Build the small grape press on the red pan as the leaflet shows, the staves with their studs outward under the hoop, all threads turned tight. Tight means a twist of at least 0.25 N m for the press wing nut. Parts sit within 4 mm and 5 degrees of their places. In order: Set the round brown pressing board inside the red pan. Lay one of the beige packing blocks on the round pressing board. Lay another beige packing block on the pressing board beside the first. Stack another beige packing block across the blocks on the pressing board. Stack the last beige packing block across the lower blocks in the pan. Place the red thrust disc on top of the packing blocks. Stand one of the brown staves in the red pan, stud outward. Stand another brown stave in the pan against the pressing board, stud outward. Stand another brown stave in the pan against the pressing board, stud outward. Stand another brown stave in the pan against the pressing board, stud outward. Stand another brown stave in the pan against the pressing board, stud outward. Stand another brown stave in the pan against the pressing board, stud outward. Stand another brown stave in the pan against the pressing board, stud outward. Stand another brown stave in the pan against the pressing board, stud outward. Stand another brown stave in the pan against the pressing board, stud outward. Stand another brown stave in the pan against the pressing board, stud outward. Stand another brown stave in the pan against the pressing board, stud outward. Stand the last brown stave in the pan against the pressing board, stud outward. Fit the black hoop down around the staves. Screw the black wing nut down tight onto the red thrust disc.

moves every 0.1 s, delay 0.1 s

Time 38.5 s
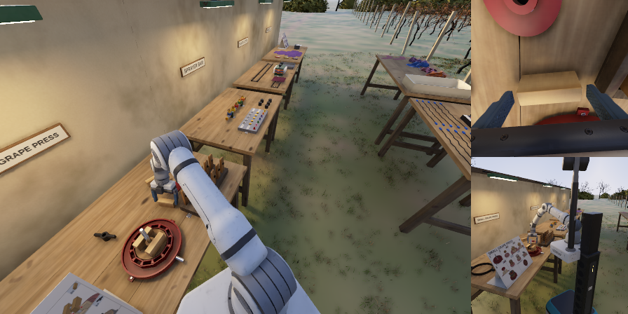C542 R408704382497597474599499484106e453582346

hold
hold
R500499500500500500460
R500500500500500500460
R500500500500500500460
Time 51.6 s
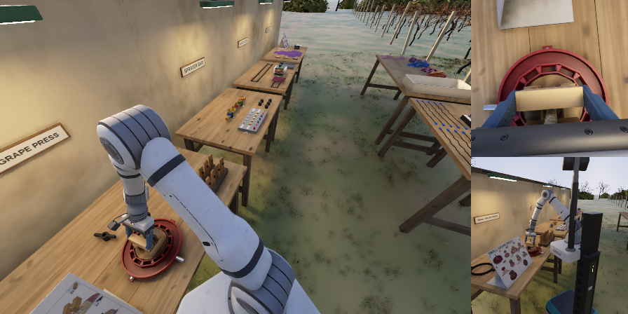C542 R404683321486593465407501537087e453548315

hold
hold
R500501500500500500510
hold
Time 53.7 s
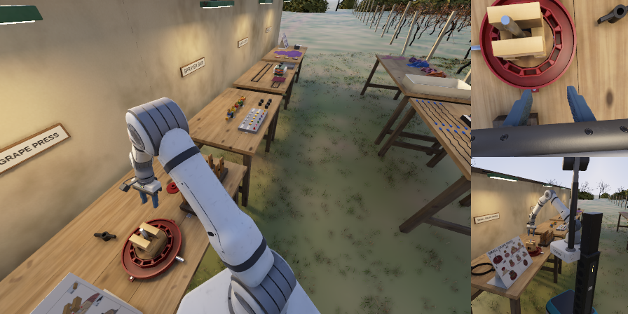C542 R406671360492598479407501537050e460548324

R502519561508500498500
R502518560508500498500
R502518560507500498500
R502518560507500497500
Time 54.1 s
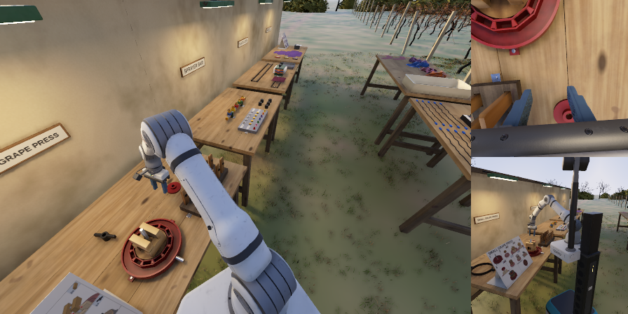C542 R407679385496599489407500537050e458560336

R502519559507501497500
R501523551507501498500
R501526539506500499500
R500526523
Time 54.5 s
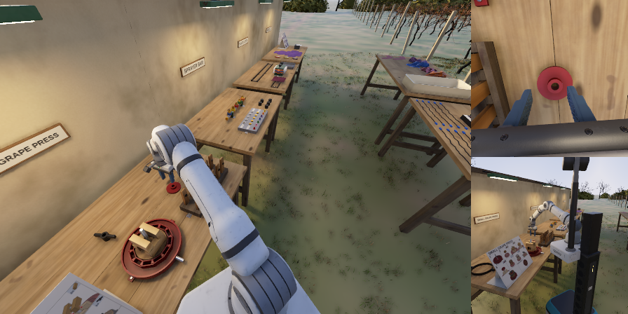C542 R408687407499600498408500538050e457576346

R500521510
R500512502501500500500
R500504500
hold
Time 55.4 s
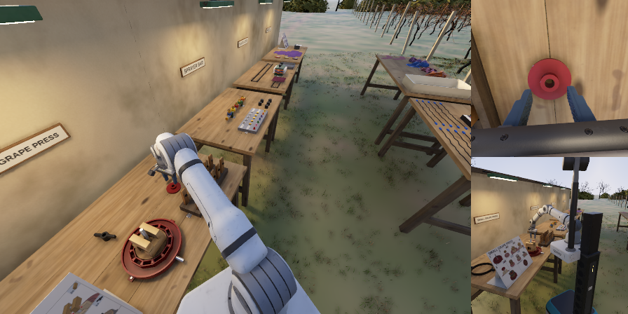C542 R408697412500600500407500538050e456587350

R500528500
R500519500
R500508500
hold
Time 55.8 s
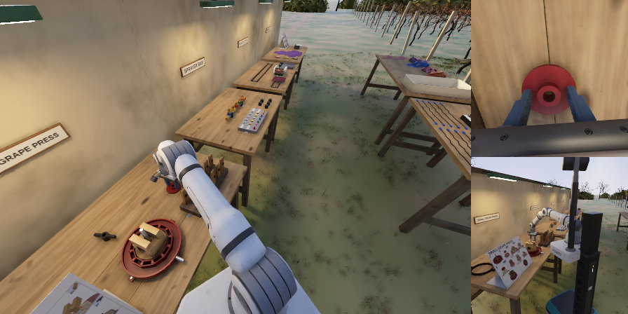C542 R408708412500600500407500538050e454595352

hold
R501500500500500500460
R500500500500500500460
R500500500500500500460
R500500499500500500460
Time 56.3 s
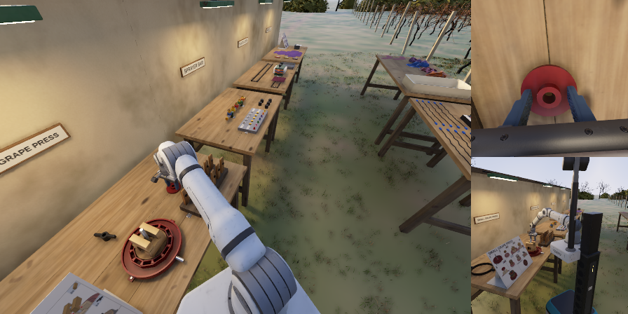C542 R408709412500600500407500538047e454596352

R501500499500500500462
R500500500
hold
hold
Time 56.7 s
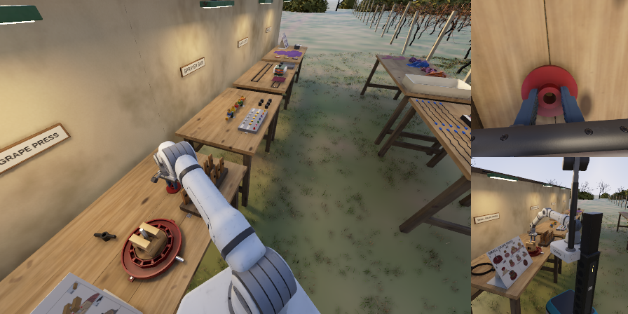C542 R408709412500600500407500538031e454596352

R500491499
R500481497
R500467489
R500459477
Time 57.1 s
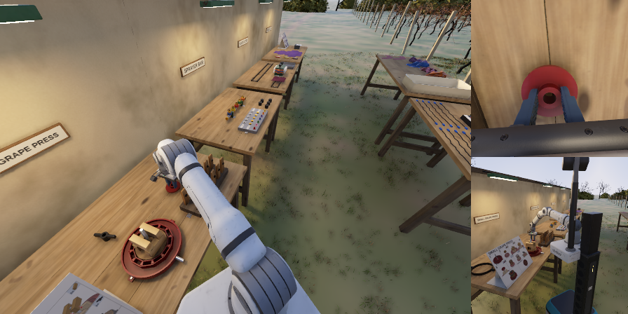C542 R408705411500600500407500538031e455593351

R499459462
R500464450
R500469444
R500469443
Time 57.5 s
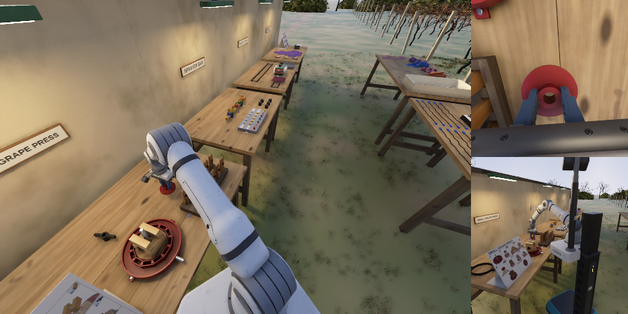C542 R408690395500600501407499538031e455573342

R500469443
R500469443
R500470443
R500470443
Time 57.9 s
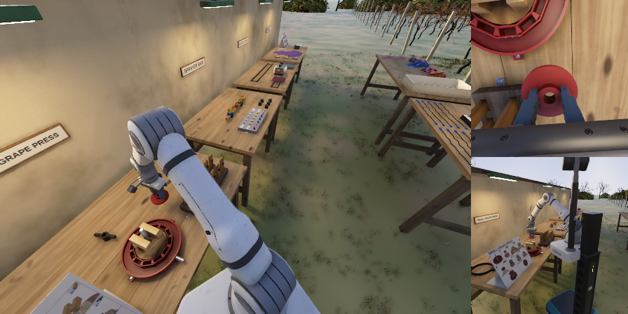C542 R407678371500600501407499538031e457555328

R500469443
R500469443
R499470443
R499472445
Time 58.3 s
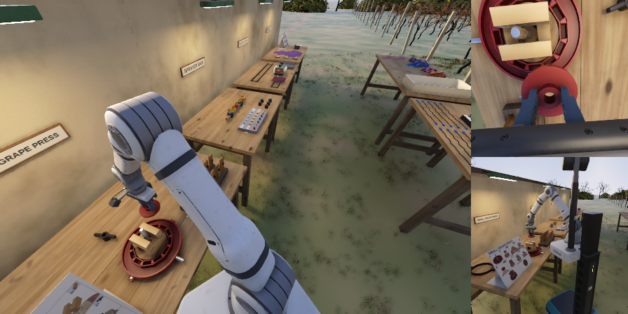C542 R407666348500600501407500538031e461541313

R500479451
R500489460
R499502474
R499510487
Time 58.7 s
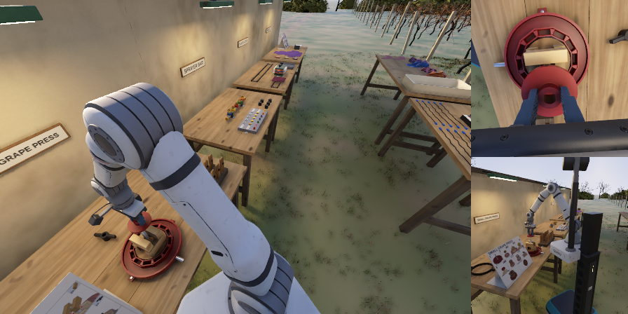C542 R407659330500600501407500538031e465533301

R500509495
hold
hold
hold
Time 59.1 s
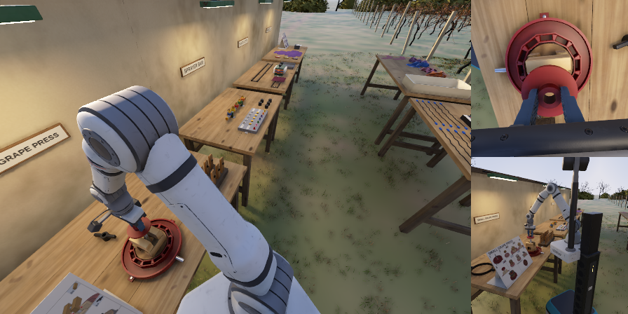C542 R407662328500600500407500538031e463534300

R500504500
R500510500500499499500
R500513500
R500513501
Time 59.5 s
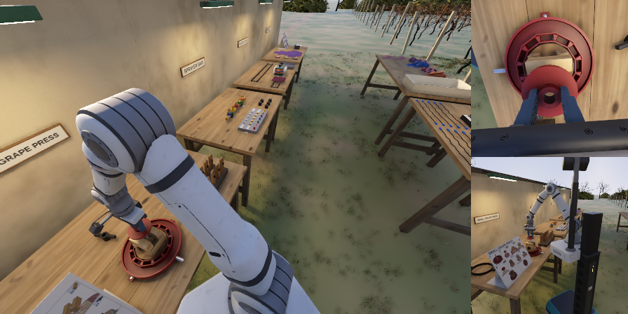C542 R407665328501600500407501537031e462535300

R501517500
R501521500
R500520500
R500515500
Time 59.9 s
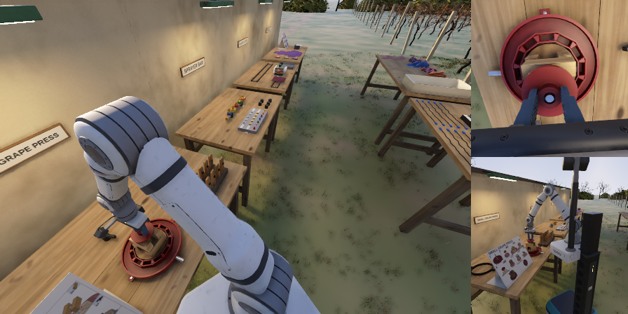C542 R407673328501600500407501537031e458539302

R501507500
hold
hold
R500501500500500500513
hold
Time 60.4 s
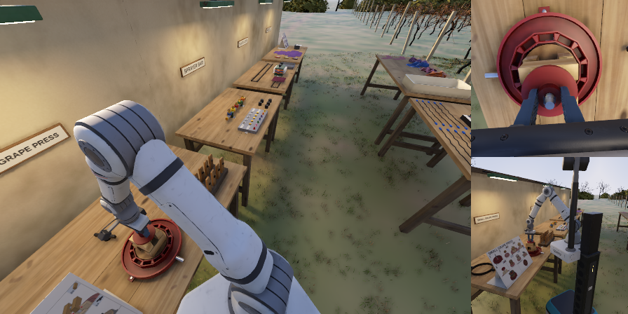C542 R407676328501600500407500537031e455541304

hold
hold
hold
hold
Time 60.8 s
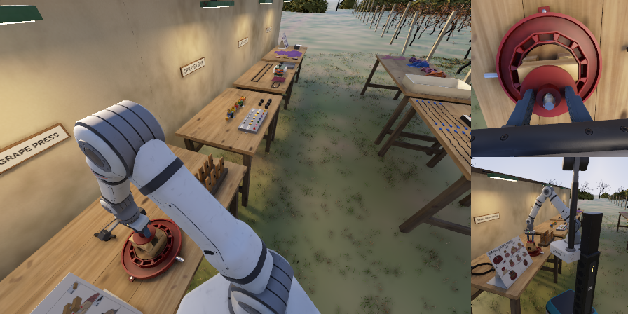C542 R407676328501600500407500537044e455541304

R500491500
R501481501
R506472505
R513470512500500500480
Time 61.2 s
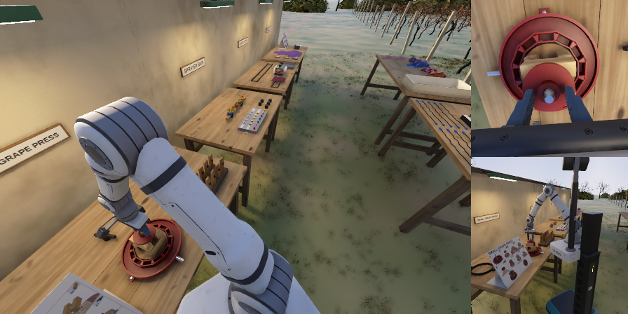C542 R408672328501600500407500537044e457539303

R525478525
R536489537
R543497544
R544500546500501500500
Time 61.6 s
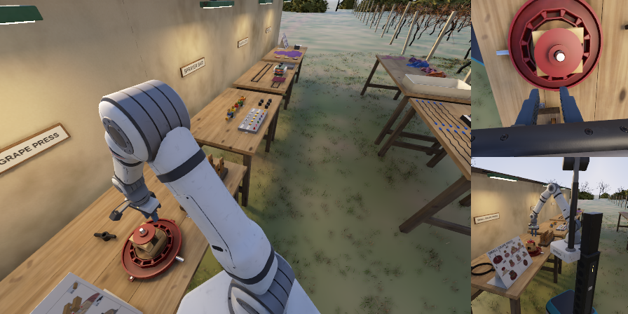C542 R419664340500600500407500537025e467534305

R545501545
R545500546
R545500547
R544502545
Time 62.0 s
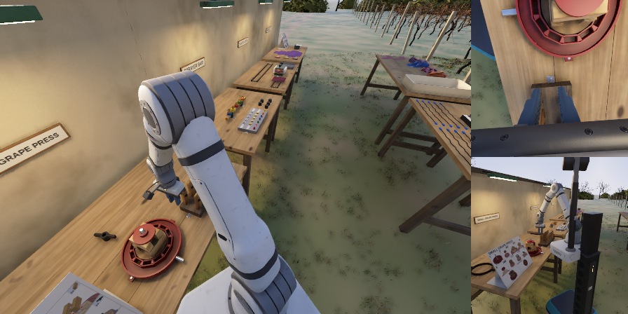C542 R437664358500600500407500538024e476533314

R538508538
R530514530
R518519519
R508519509
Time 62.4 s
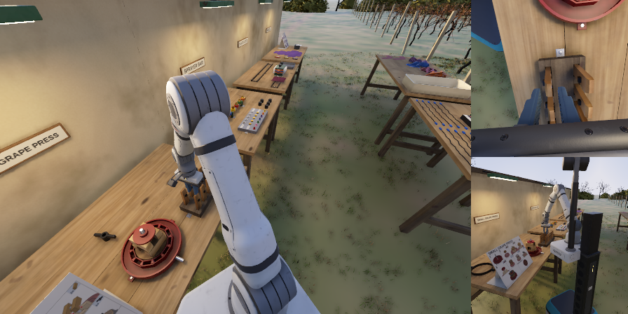C542 R452668373500600500407500538024e482535323

R502512502
R500504500
hold
hold
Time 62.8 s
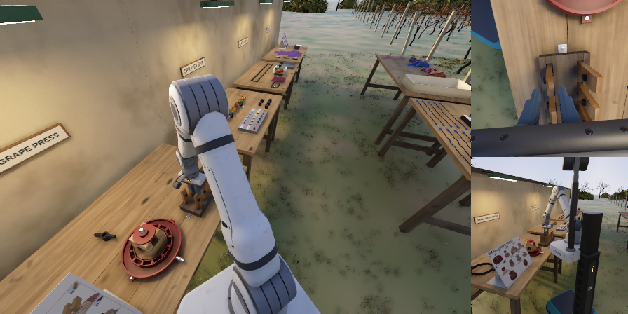C542 R453672374500600500407500538024e482538327

R499509500
R499518500
R499522500
R499519500
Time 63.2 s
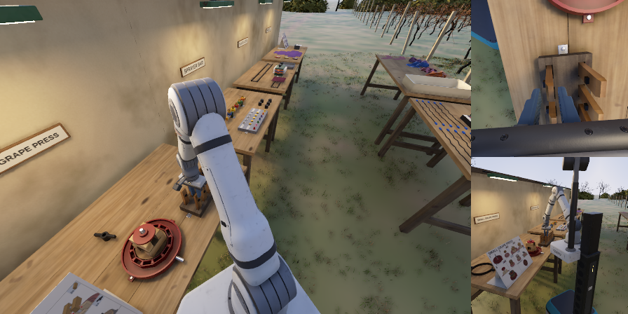C542 R452677374500600500407500538024e480540329

R500511500
R500504500
R500500500
R500500499500499500476
hold
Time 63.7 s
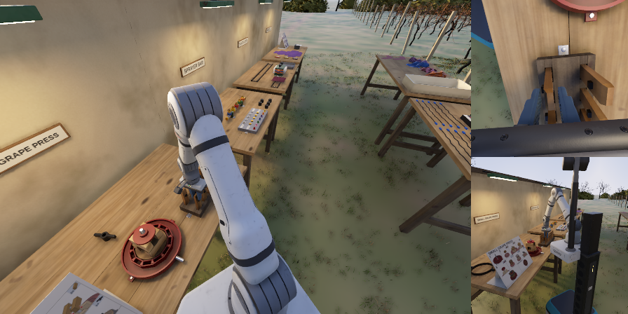C542 R452681374500600500407500538024e478543332

R500499500500500500500
hold
hold
hold
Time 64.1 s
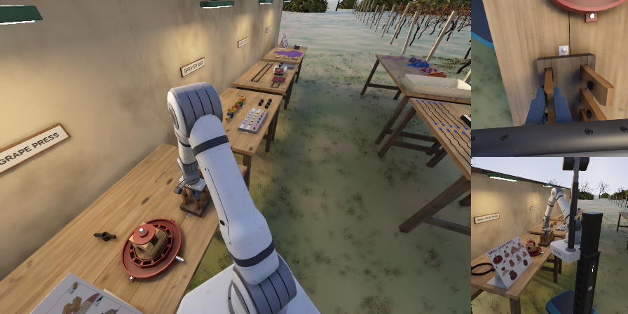C542 R452681374500600500407500537011e478543332

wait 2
R500490500
R500479500
R498464498500503500500
R495455496500508500500
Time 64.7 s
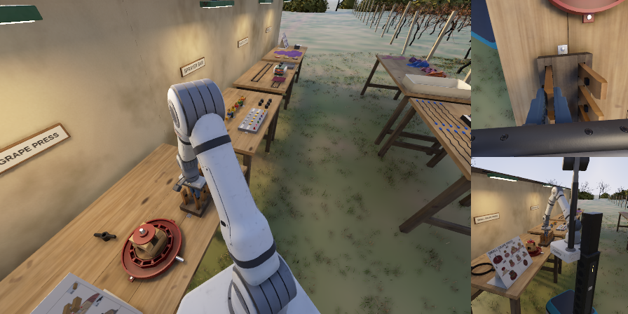C542 R452675374500600500407500538011e480541330

R487460492500518500500
R480473487500528500500
R475484484499536500500
R473487483499539500500
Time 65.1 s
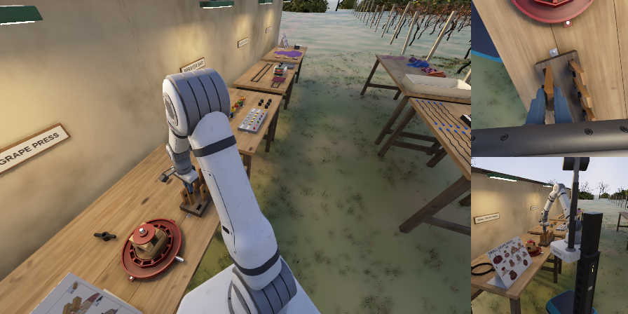C542 R446661370500600500422500563011e482533320

R472488483500540501500
R472487483500540501500
R472487482500540501500
R472487482500541500500
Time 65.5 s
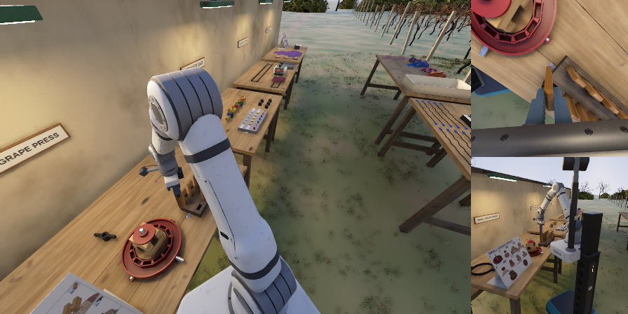C542 R435656363500600500469500595011e479532315

R472488482499541500500
R472487483499541501500
R472487483500540501500
R472487483500540500500
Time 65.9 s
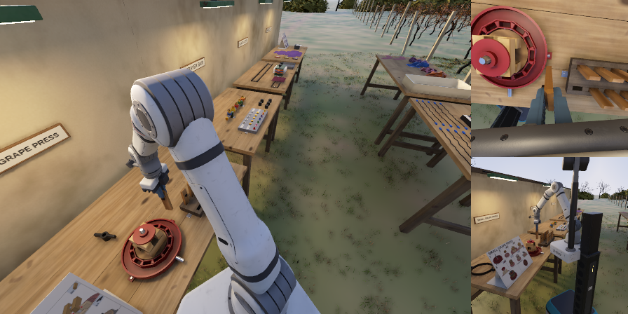C542 R423651356500600500526500597011e476531309

R472488482500540500500
R472488483499541500500
R472487483499541501500
R472487483500541501500
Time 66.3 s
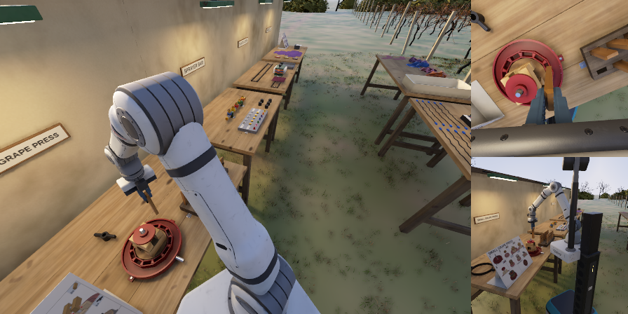C542 R411646349501600500574499567011e472531305

R472487482500540500500
R472487482500540500500
R472487483500540501500
R473488483500540501500
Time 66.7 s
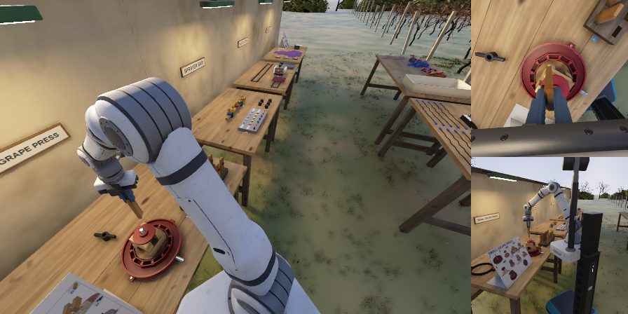C542 R398640341501600501600499509011e467532301

R476492484499536501500
R479499487499531500500
R486508492500521500500
R492514495500512500500
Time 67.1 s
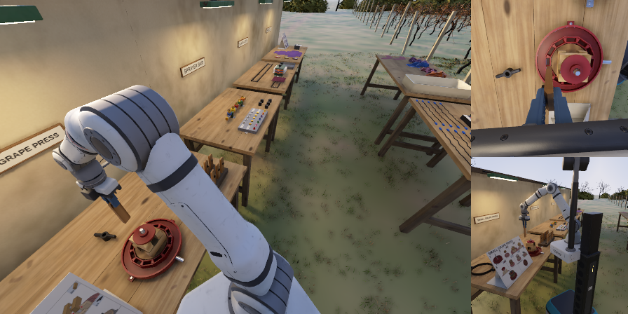C542 R390639336501600500595499469011e464534300

R497511498
hold
R501500500
hold
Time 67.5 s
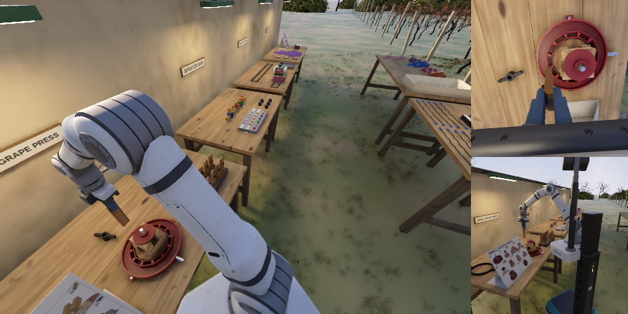C542 R389642335501600500593499463011e461536300

R500501500
R500509500
R501519500
R501535501
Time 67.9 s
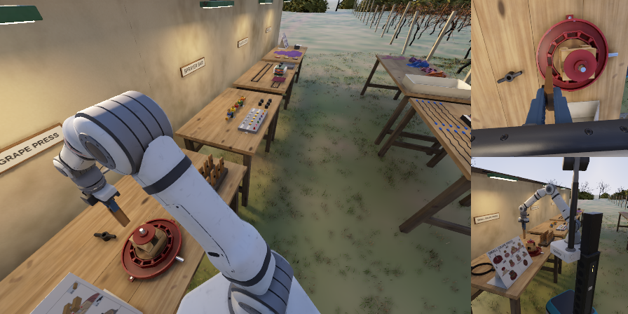C542 R389645335501600500593499463011e460536300

R501546501
R500552500
R500549500
R500537500
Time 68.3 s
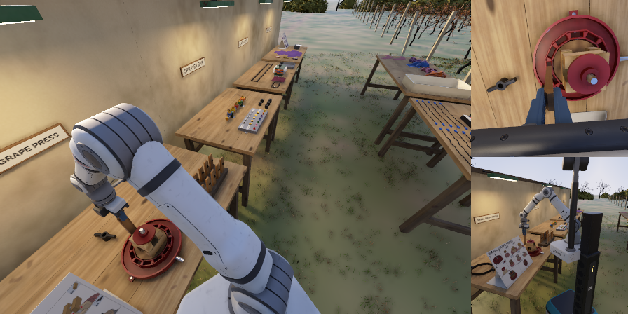C542 R389663335501600500593499463011e454542304

R501525500
R501517499
R501516499
R500516500
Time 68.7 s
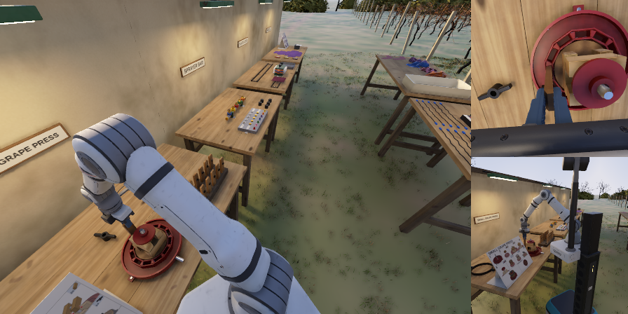C542 R389674335500600500593500463011e448548307

R500515500
R500509500
hold
hold
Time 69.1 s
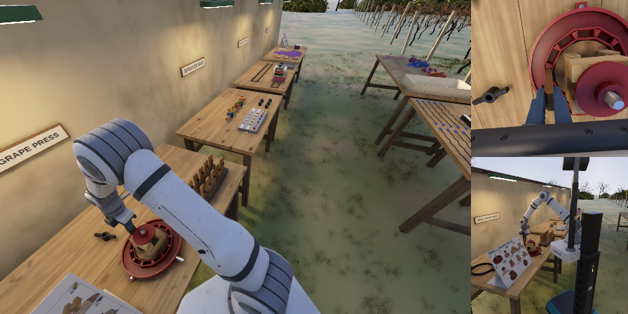C542 R389679335500600500593500463011e446551308

R501501500500500500510
R501501500500500500508
hold
hold
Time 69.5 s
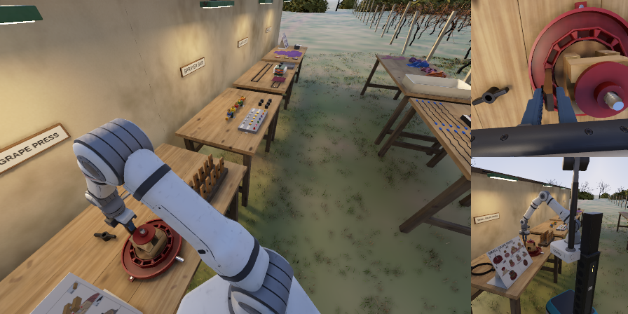C542 R390679335500600500593500463021e446551308

hold
hold
hold
hold
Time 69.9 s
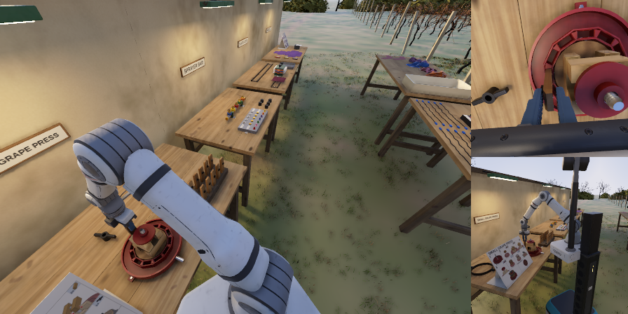C542 R390679335500600500593500463019e446551308

hold
hold
hold
R500491500
